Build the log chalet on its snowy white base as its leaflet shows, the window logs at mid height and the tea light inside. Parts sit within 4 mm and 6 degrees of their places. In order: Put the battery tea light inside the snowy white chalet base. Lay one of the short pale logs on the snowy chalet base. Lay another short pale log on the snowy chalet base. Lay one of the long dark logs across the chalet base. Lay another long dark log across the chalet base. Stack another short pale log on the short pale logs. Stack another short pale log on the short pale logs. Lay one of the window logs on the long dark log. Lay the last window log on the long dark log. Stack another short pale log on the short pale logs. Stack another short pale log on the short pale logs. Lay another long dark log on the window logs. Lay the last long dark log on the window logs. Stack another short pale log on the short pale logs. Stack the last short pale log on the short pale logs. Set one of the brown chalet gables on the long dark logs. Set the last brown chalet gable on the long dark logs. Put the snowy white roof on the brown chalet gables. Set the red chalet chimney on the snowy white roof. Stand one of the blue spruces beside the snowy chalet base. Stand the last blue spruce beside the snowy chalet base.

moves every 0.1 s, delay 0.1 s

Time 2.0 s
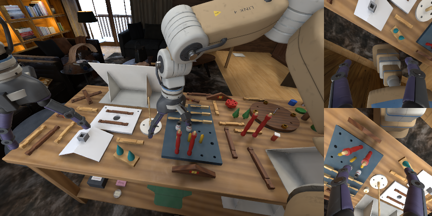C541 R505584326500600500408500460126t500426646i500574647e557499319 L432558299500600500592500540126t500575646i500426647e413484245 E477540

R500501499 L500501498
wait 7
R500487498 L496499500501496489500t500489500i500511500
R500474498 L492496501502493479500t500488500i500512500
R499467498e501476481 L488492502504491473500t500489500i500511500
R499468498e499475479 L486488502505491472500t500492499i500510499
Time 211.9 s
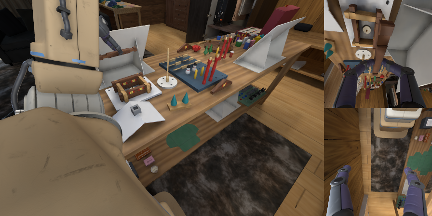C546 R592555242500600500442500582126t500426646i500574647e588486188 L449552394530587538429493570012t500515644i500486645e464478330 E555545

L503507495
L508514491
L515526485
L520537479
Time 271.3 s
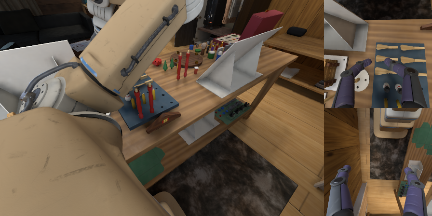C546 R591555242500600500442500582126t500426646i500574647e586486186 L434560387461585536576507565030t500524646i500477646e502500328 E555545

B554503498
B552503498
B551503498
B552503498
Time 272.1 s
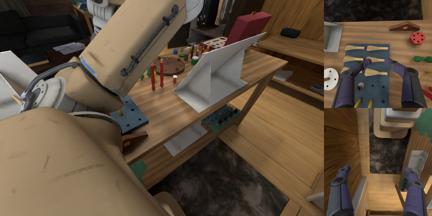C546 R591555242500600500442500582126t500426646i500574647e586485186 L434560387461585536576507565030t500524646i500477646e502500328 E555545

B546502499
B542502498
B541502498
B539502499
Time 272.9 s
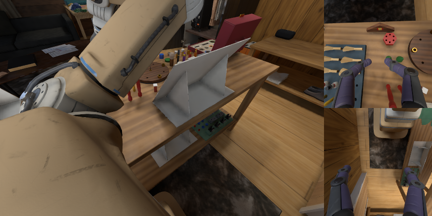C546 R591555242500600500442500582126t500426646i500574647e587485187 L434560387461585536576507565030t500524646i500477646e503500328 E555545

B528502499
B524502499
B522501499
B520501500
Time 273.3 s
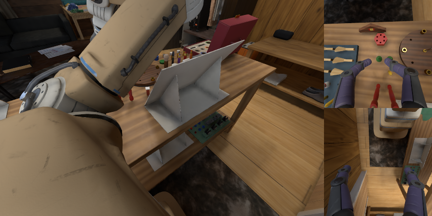C546 R591555242500600500442500582126t500426646i500574647e587485187 L434560387461585536576507565030t500524646i500477646e503500329 E555545

B517501500
B513501500
B510501499
B507500499
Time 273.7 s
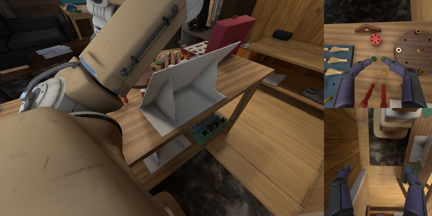C546 R591555242500600500442500582126t500426646i500574647e588485187 L434560387461585536576507565030t500524646i500477646e504500329 E555545

B505500500
hold
hold
hold
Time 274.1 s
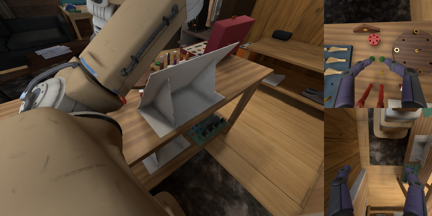C546 R591555242500600500442500582126t500426646i500574647e588485188 L434560387461585536576507565030t500524646i500477646e504500329 E555545

hold
hold
L492503502501495497500
L483506506503489493500
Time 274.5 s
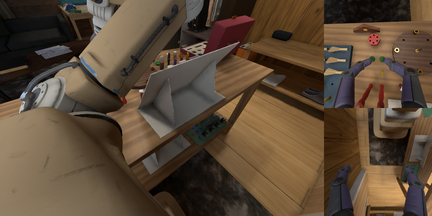C546 R591555242500600500442500582126t500426646i500574647e588485188 L434560388462585536576507565030t500524646i500477646e505500329 E555545

L471512512505480488500
L463516518506473483500
L457519523507467481500
L455520524506464480500
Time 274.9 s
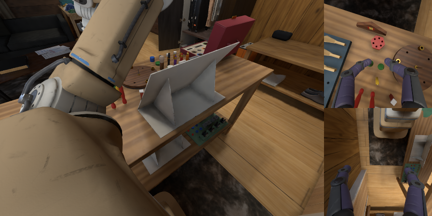C546 R591555242500600500442500582126t500426646i500574647e588485188 L422565394468590530552490585030t500524646i500477646e491497339 E555545

L455520525506461480500
L455520524505461481500
L454521525504460482500
L453521525503461484500
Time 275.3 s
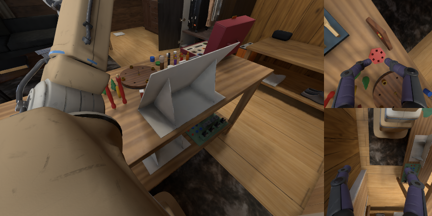C546 R592555242500600500442500582126t500426646i500574647e589486188 L404574404479595522496477597030t500524646i500477646e461496348 E555545

L457520523502464486500
L464519518501469489500
L474515511500478493500
L485510505500488497500
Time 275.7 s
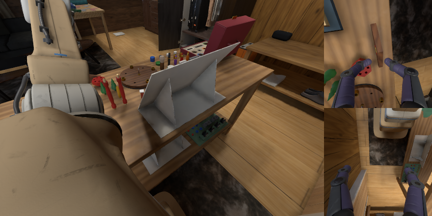C546 R592555242500600500442500582126t500426646i500574647e589486187 L388582412489598514448482583030t500524646i500477646e429509348 E555545

L494504501e496506500
L498502498501498501500
hold
L499501498
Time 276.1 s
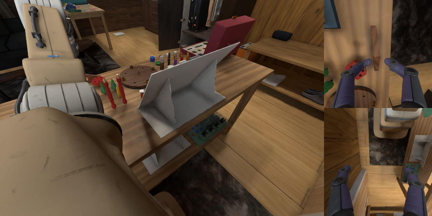C546 R592555242500600500442500582126t500426646i500574647e589486187 L386584413489598514442483579030t500524646i500477646e424515348 E555545

L499501499500500500500
hold
L500500498
hold
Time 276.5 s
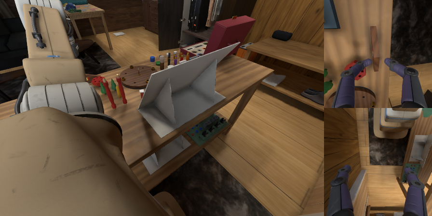C546 R592555242500600500442500582126t500426646i500574647e589486187 L385584413489598514442483579030t500524646i500477646e424515348 E555545

hold
L500499498498500503500
L500498499496499505500
L501498500495498507500
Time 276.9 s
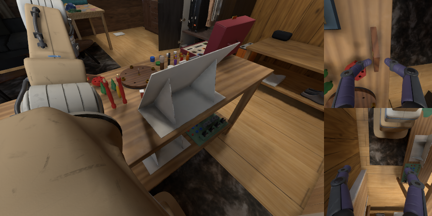C546 R592555242500600500442500582126t500426646i500574647e589486188 L385584413487598512442483580030t500524646i500477646e424515348 E555545

L501500499494498508500
L501501499495499507500
L500502498497499504500
L500502498499499502500
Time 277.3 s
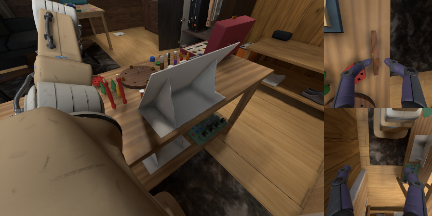C546 R592555242500600500442500582126t500426646i500574647e589486187 L385583413478597505442483579030t500524646i500477646e428518351 E555545

hold
hold
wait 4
L501499497
L502499497
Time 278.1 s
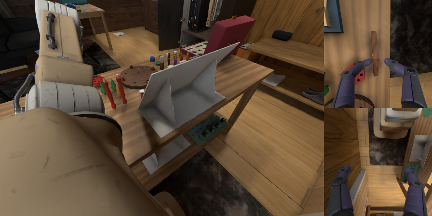C546 R592555242500600500442500582126t500426646i500574647e589486187 L385584413476597503441483579030t500524646i500477646e428519352 E555545

hold
hold
hold
L499507498
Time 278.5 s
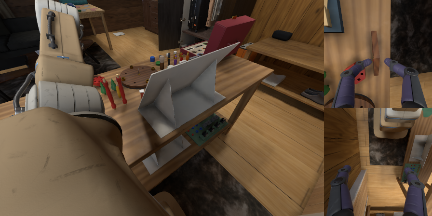C546 R592555242500600500442500582126t500426646i500574647e589486187 L386584413476597503441483579030t500524646i500477646e429518352 E555545

L499514498
L499521498
L500523499
L499520498
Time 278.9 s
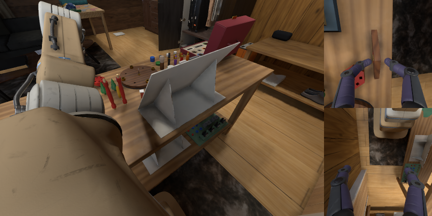C546 R592555242500600500442500582126t500426646i500574647e589486187 L385590413476597503441483579030t500524646i500477646e429521352 E555545

L500514498
hold
L500502498
hold
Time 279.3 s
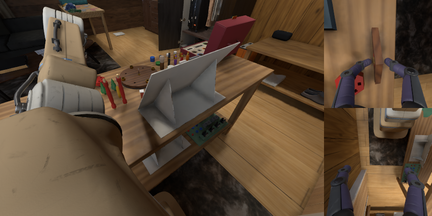C546 R592555242500600500442500582126t500426646i500574647e589486187 L385594413476597503441483579030t500524646i500477646e429524353 E555545

hold
Lt500495500i500505500
Lt500498500i500503500
Lt500491497i500515495
Lt500496500i500504500
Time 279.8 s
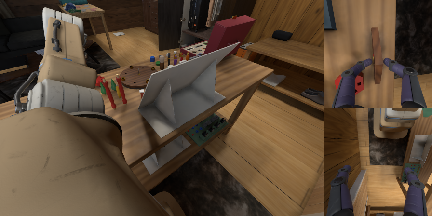C546 R592555242500600500442500582126t500426646i500574647e589486187 L385595413476597503441483579025t500521646i500479646e429524353 E555545

Lt500497501i500503501
Lt500499500i500502500
Lt500489495i500518492
Lt500480490i500531483
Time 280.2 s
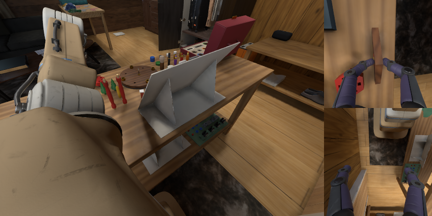C546 R592555242500600500442500582126t500426646i500574647e589486187 L385594413476597503441483579017t500517646i500484646e429524353 E555545

Lt500478489i500532481
L501496497t500477489i500533481
L502490497i500532482
L505479494
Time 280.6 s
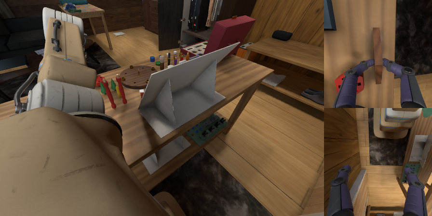C546 R592555242500600500442500582126t500426646i500574647e589486187 L385594413476597503441483579012t500515644i500487645e429523353 E555545

L508468489499501499500i500533481
L513457482
L516453476
L520450472499500499500
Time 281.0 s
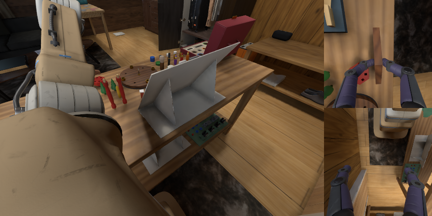C546 R592555242500600500442500582126t500426646i500574647e589486187 L388582410477597503442484580012t500515644i500486645e433511351 E555545

L521451471498500499500
L522456470497500499500
L525463467497500499500
L530474462497501498500
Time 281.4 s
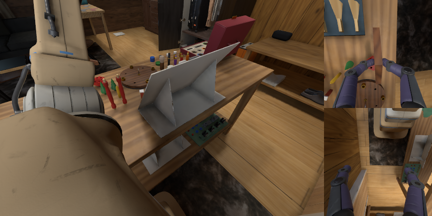C546 R592555242500600500442500582126t500426646i500574647e589486188 L396563399477597502442485580012t500515644i500487645e444493343 E555545

L532485458497501498500
L533494457496501498500
L531499460
L524501469497500498500
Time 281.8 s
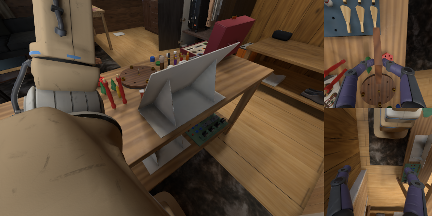C546 R592555242500600500442500582126t500426646i500574647e589486188 L409555384479598500443488581012t500515644i500487645e460481334 E555545

L516501479
L508501489
hold
hold
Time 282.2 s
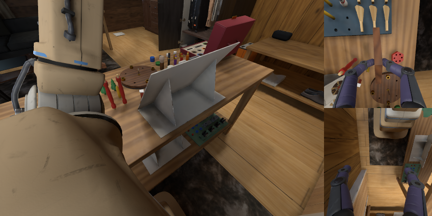C546 R591555242500600500442500582126t500426646i500574647e588486188 L416555375481598498443491581012t500515644i500487645e468478329 E555545

hold
hold
hold
B497500500
B490499500
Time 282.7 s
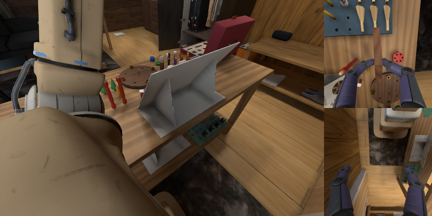C546 R592555242500600500442500582126t500426646i500574647e589486188 L417555375481598497443491581012t500515644i500487645e468478329 E555545

B483499501
B476498501
B468498501
B461498501
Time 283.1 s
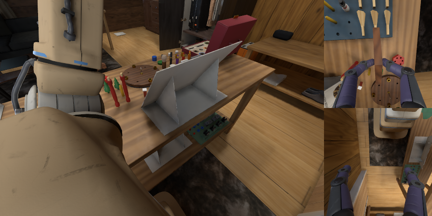C546 R591555242500600500442500582126t500426646i500574647e588485187 L416555374481598497443491581012t500515644i500487645e467478329 E555545

B455497501
B449496501
B443496502
B439496502
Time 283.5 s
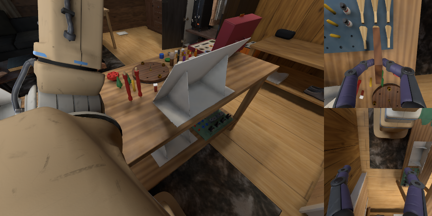C546 R591555242500600500442500582126t500426646i500574647e586485185 L416555374481598497443491581012t500515644i500487645e465478327 E555545

B433496502
B431495502
B428495502
B424495502
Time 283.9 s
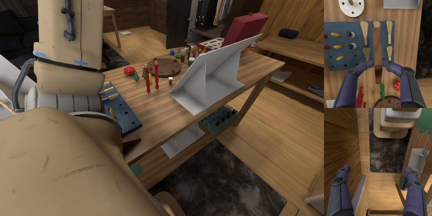C546 R591554242500600500442500582126t500426646i500574647e589485188 L417555374481598497442491581012t500515644i500487645e468478329 E555545

B423495502
B423495502
B423495502
B425495503
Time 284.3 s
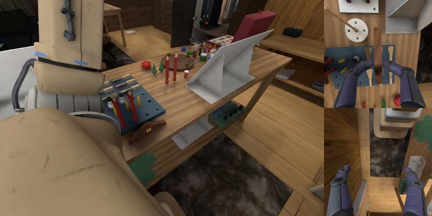C546 R591555242500600500442500582126t500426646i500574647e589486188 L417555374481598497443491581011t500515644i500487645e468478329 E555545

B425495503
B428495502
B430495502
B435495502
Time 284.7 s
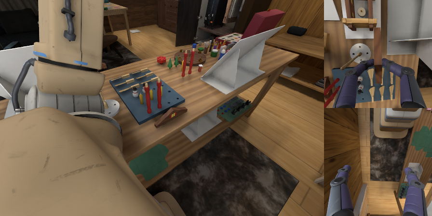C546 R592555242500600500442500582126t500426646i500574647e586486185 L417555375481598497443491581011t500515644i500487645e465479327 E555545

B438496502
B444496501
B450497501
B455497501
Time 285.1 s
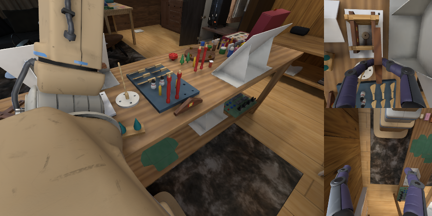C546 R592555242500600500442500582126t500426646i500574647e589486188 L417555375481598497443491581011t500515644i500487645e469479330 E555545

B462497501
B468498501
B477499501
B484499501
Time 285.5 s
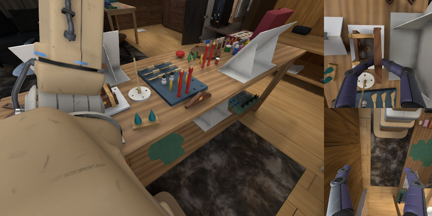C546 R592555242500600500442500582126t500426646i500574647e589486189 L417555375481598497443491581011t500515644i500487645e469479330 E555545

B491499500
L500500498
hold
hold
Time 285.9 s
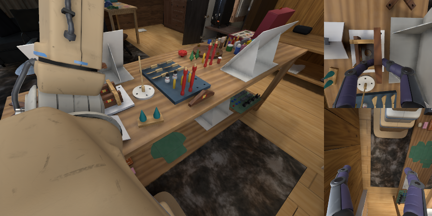C546 R592555242500600500442500582126t500426646i500574647e589486188 L417555375481598497443491581011t500515644i500487645e469479330 E555545

hold
hold
L501509499
L502519500500501500500
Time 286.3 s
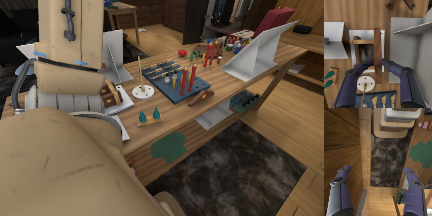C546 R592555242500600500442500582126t500426646i500574647e589486188 L417555375481598497443491581011t500515644i500487645e468478329 E555545

L503529501500502500500
L503534501
L503528500500502500500
L503518500
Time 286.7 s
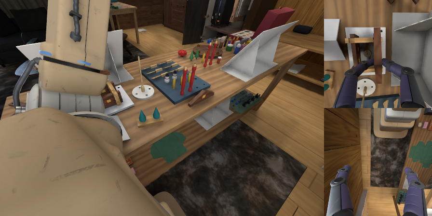C546 R592555242500600500442500582126t500426646i500574647e589486188 L418565375481598497444492582011t500515644i500487645e470483334 E555545

L502508500
hold
hold
hold
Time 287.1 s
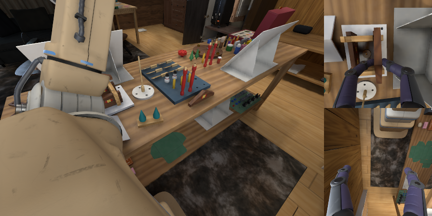C546 R592555242500600500442500582126t500426646i500574647e589486188 L419570376481598497445492583011t500515644i500487645e471485336 E555545

hold
hold
L499500499
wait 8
L499501499499500499500
L498503499495500496500
L498505499494500495500
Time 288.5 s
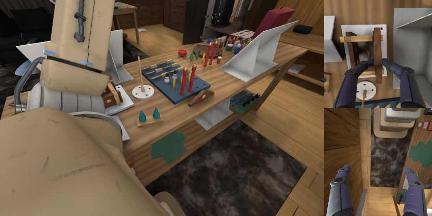C546 R592555242500600500442500582126t500426646i500574647e589486188 L418570376481598497445492583011t500515644i500487645e470485337 E555545

L499506499496500497500
L500506499
L500506499
L500506498
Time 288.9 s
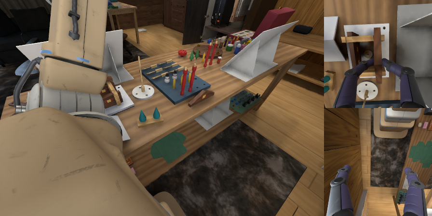C546 R592555242500600500442500582126t500426646i500574647e589486188 L418572376486599491445500583011t500515644i500487645e466486339 E555545

L500506498
L500505499
hold
hold
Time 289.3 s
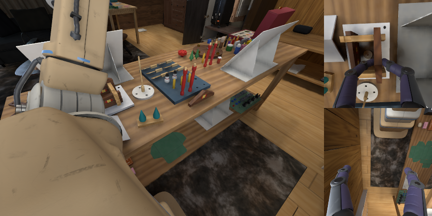C546 R592555242500600500442500582126t500426646i500574647e589486188 L418575376486599491445500583011t500515644i500487645e466487340 E555545

hold
Lt500488495i500520491
Lt500499500i500502500
Lt500502500i500498500
Lt500504500i500496500
Li500496500
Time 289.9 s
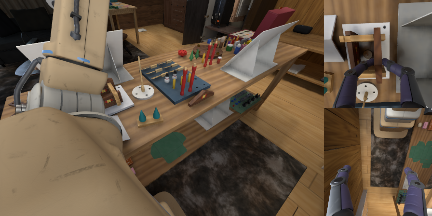C546 R592555242500600500442500582126t500426646i500574647e589486188 L418575376486599491445500583014t500516645i500486645e466487340 E555545

hold
Lt500501500i500497500
Lt500502501i500496501
L500498498t500503501
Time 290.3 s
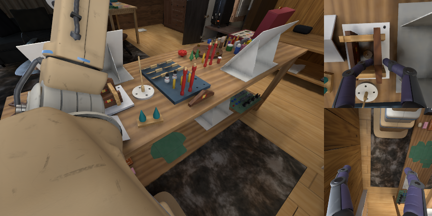C546 R592555242500600500442500582126t500426646i500574647e589486188 L418575376486599491445500583022t500520645i500481645e466487340 E555545

L500493498t500503501i500497501
L502483498
L507469497
L518462494500499501500t500501500i500499500
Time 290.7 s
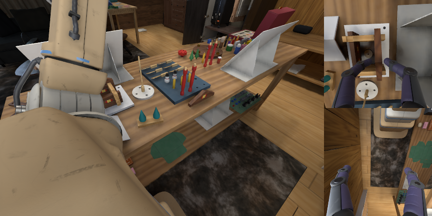C546 R592555242500600500442500582126t500426646i500574647e589486188 L418572376486599491445499583028t500522646i500478646e466486338 E555545

L532466490499499502500
L545476486499499503500
L555488483499500503500
L563496482500500503500
